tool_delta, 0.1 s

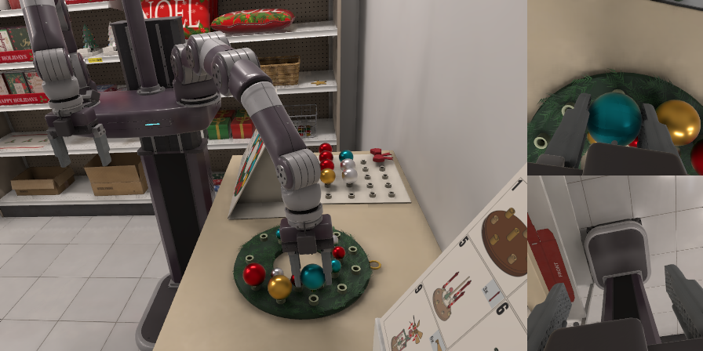R -458 355 830, 0 100 0, -100 0 9, 94. L 53 529 572, 8 99 -15, -99 9 9, 48. Base. Camera 616, -4 46 89, 100 8 0

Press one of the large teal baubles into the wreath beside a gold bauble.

R500500500500500500500 L497501517500500500490 B500500500
